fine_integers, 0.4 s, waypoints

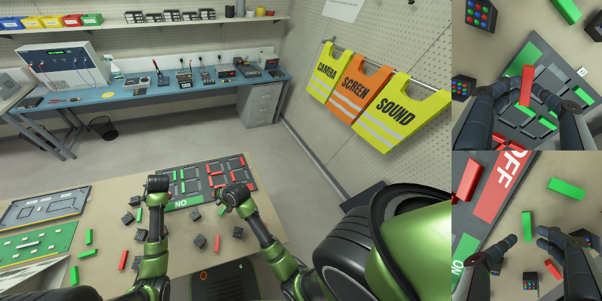R 390 -57 853, 0 0 -100, -72 -70 0, 30, tips 0 -24 145, 12 23 147, -12 23 146. L 486 237 875, 0 1 -100, 79 62 1, 13, tips 0 14 145, 12 -15 146, -12 -16 146. Base. Camera 107 -14 1626, 64 -12 -76, -19 -98 0
39037,-5698,85344,-28914,12197,-44,3008,0,-2415,14525,1152,2327,14685,-1151,2280,14641,48579,23711,87478,-13697,-28193,-142,1311,0,1447,14468,1151,-1534,14629,-1152,-1615,14638,0,0,0

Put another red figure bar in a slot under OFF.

38855,-5611,84942,-28898,12338,-26,3045,0,-2422,14521,1152,2420,14673,-1152,2291,14635,58619,11078,87469,-17325,-26194,29,21,0,404,14087,1151,-584,14310,-1151,-771,14373,-3,-8,-1
